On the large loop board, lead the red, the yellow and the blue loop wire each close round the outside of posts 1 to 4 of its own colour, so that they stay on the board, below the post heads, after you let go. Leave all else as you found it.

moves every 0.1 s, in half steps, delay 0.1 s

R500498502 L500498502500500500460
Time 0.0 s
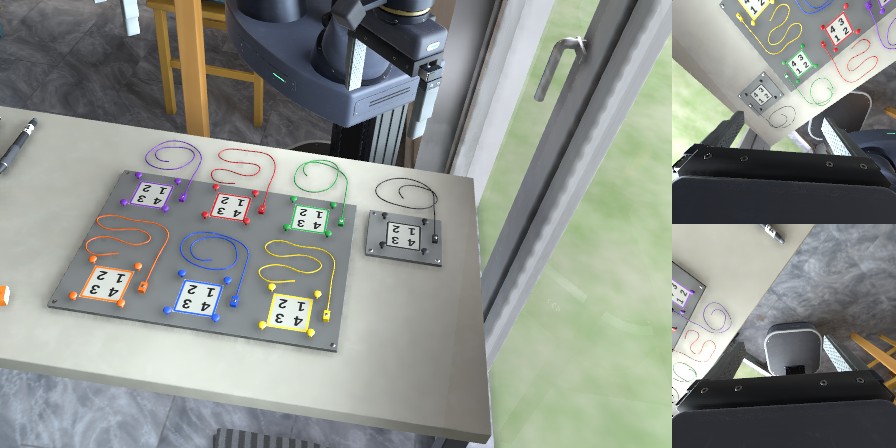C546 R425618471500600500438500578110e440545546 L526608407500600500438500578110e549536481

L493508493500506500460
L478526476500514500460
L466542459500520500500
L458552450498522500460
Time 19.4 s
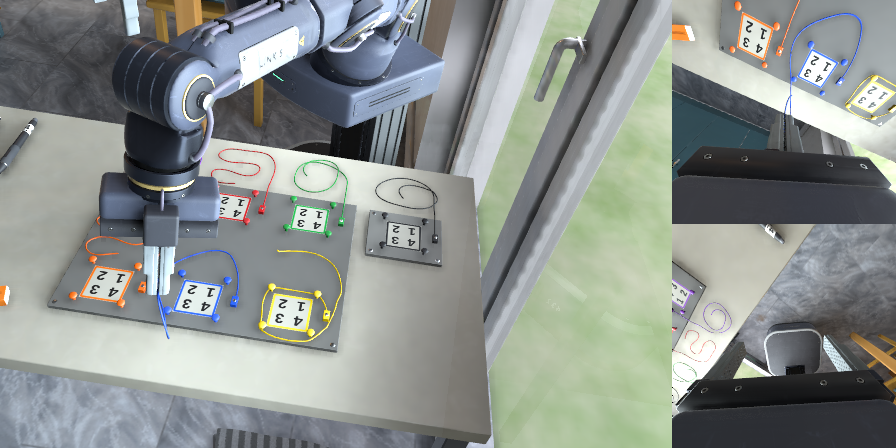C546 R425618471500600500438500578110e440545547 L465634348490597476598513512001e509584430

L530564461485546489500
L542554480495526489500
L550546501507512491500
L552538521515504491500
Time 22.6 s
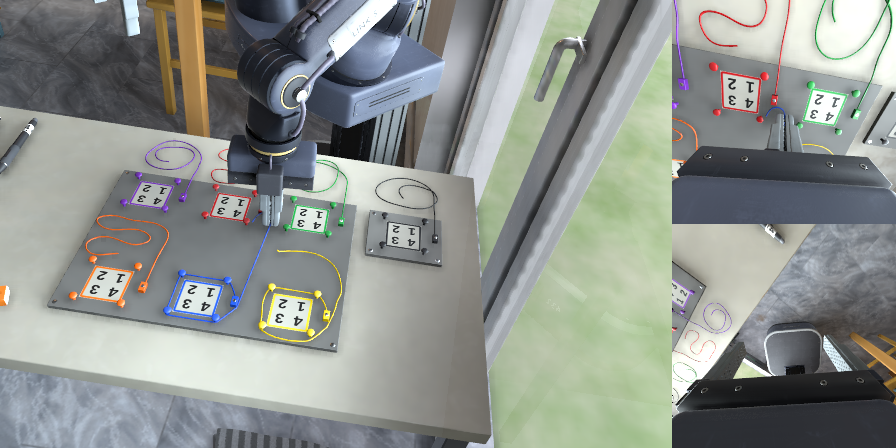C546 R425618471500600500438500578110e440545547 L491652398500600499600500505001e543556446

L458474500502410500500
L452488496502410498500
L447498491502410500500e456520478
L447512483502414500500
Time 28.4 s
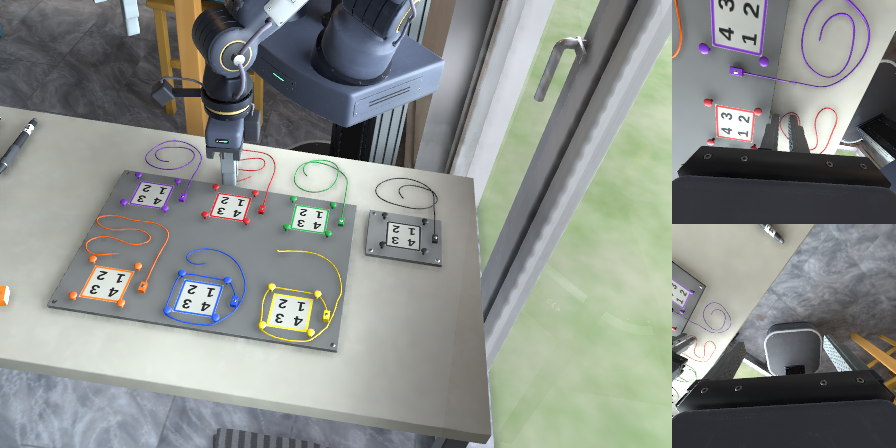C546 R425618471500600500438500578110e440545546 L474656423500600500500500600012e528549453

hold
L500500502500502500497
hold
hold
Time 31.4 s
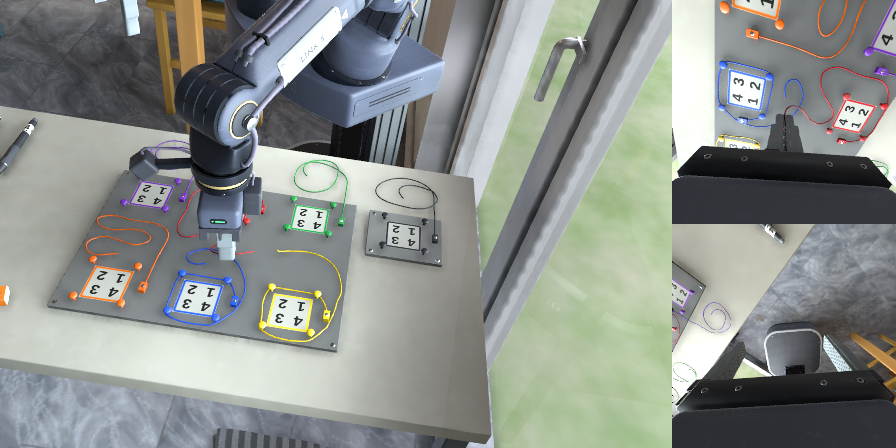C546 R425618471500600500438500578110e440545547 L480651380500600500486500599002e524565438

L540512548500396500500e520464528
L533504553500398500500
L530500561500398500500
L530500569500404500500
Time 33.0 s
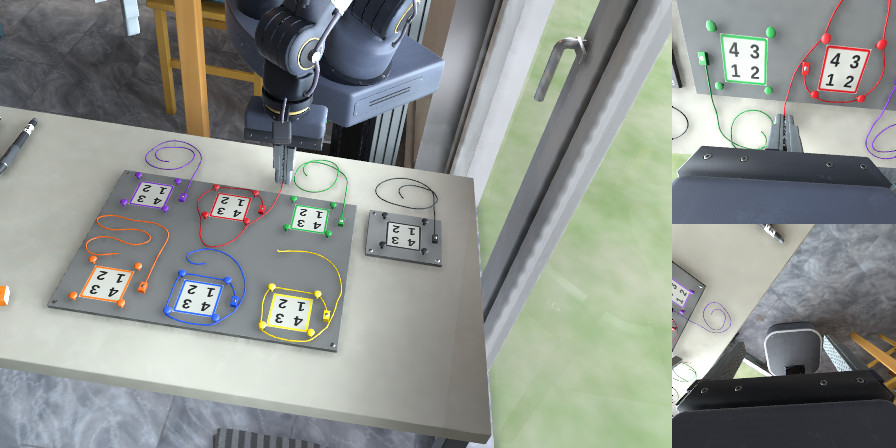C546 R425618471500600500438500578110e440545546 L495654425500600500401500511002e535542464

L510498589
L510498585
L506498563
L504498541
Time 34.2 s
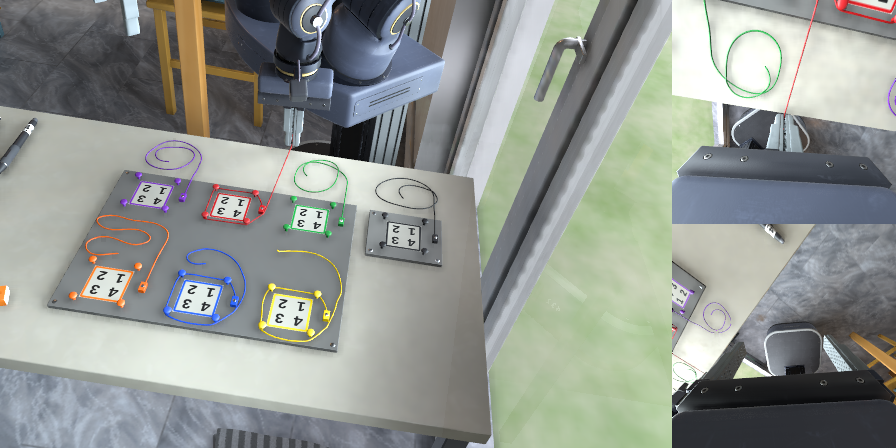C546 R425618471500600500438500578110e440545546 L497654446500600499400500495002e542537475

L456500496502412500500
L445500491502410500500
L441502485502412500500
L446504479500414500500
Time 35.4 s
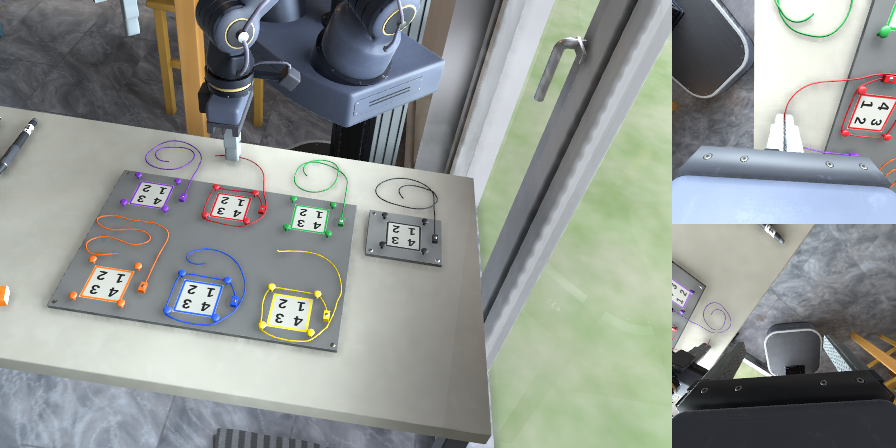C546 R425618471500600500438500578110e440545546 L474656436500600501491501400002e521541465

L500498502
L500498502500502500511
hold
L500498502500500500500
hold
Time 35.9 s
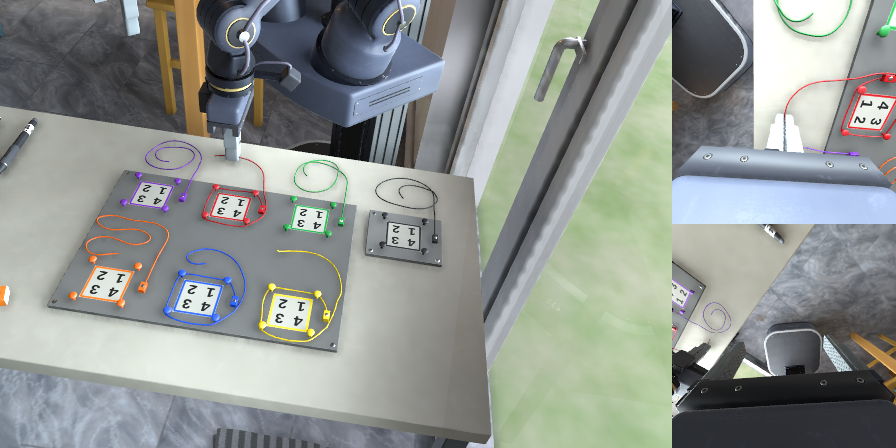C546 R425618471500600500438500578110e440545546 L474656436500600500490500400002e521541465

hold
L502498502
hold
hold
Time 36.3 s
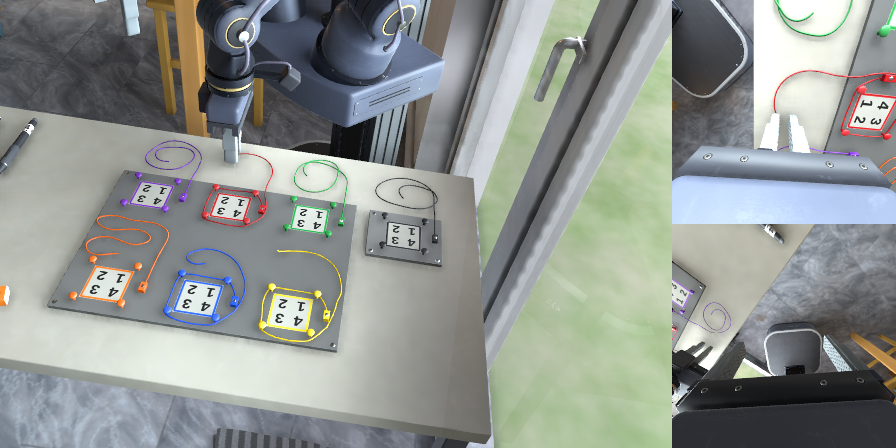C546 R425618471500600500438500578110e440545546 L474656436500600500491500400013e521541465

hold
L500476502
L502450500
L515430493
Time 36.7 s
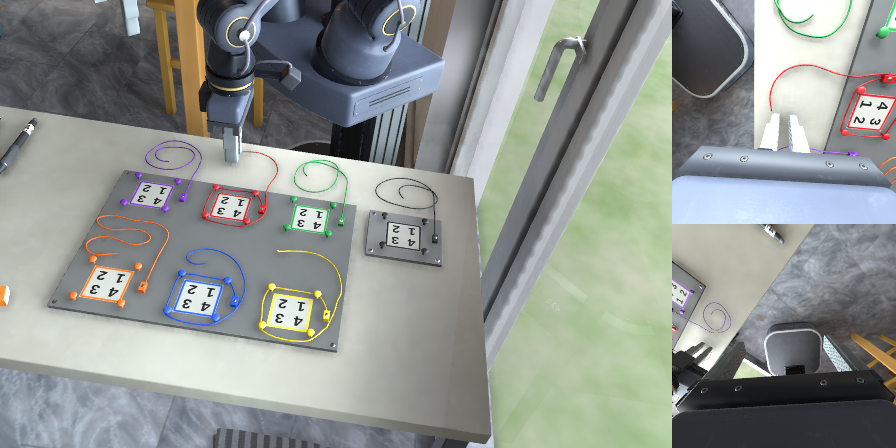C546 R424618471500600500438500578110e440545546 L474654436500600500491500400013e522541466

L529422487
L542426480
L548436476
L553446473
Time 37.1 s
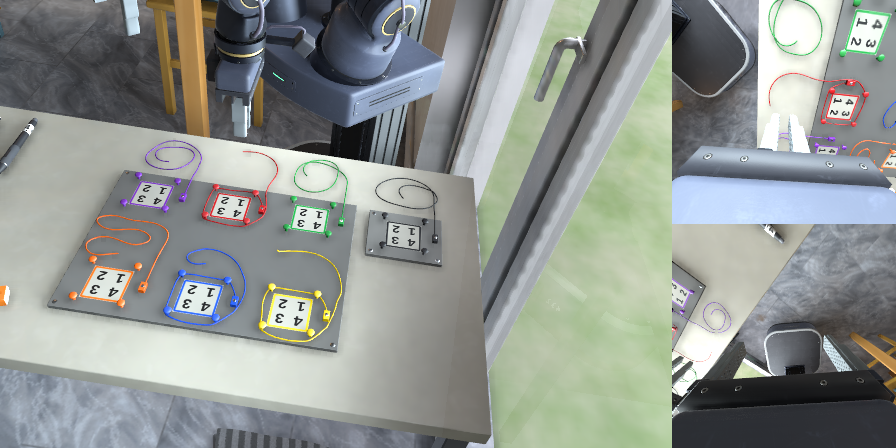C546 R425618471500600500438500578110e440545546 L479639433500600500491500400013e533537472

L553454473
L553462475
L551468475
L544478478
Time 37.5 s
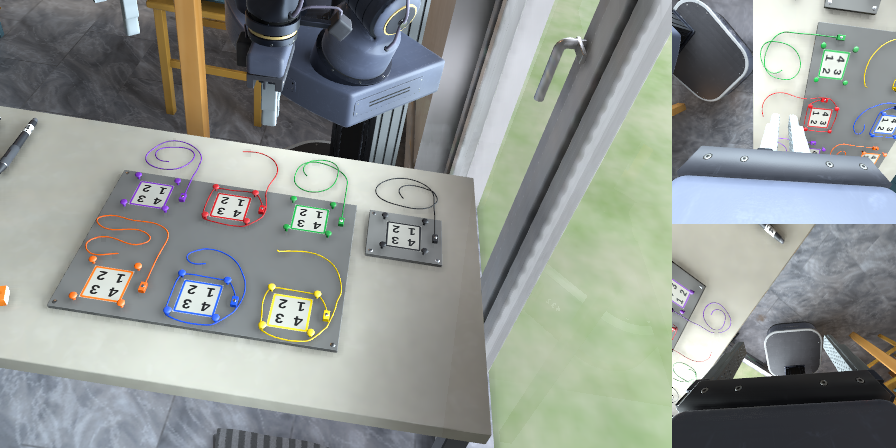C546 R425618471500600500438500578110e440545546 L490629427500600500491500400013e541536476

L536486483
L521492492
L508496499
hold
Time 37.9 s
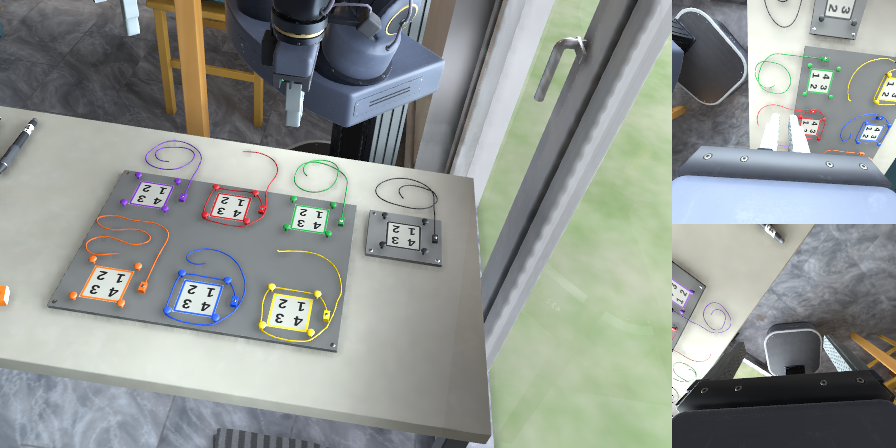C546 R425618471500600500438500578110e440545546 L498626423500600500491500400013e544536478

hold
hold
hold
hold
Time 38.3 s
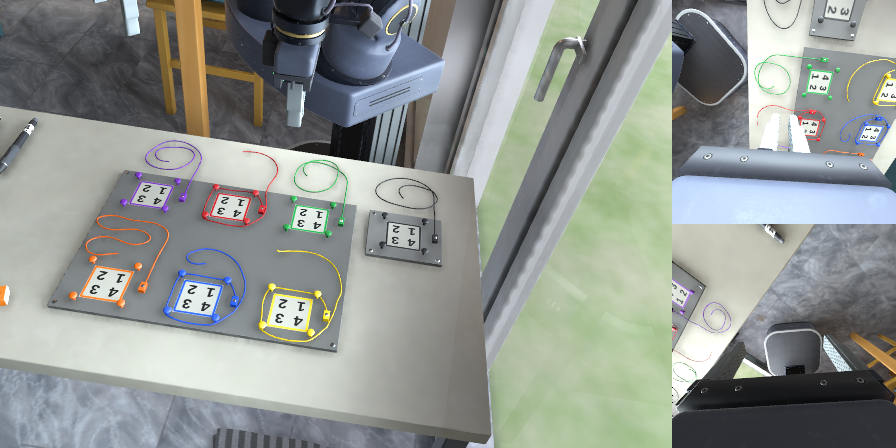C546 R425618471500600500438500578110e440545546 L498626423500600500491500400013e544536478

hold
hold
L502498502
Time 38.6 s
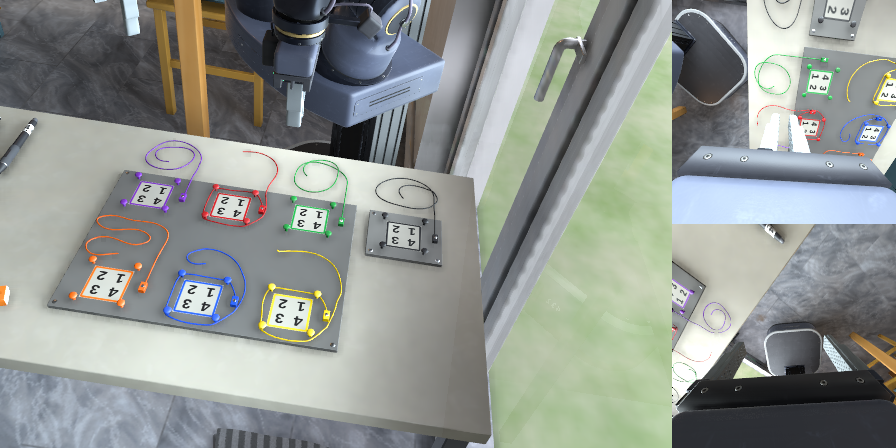C546 R425618471500600500438500578110e440545546 L498626423500600500491500400013e544536478

done
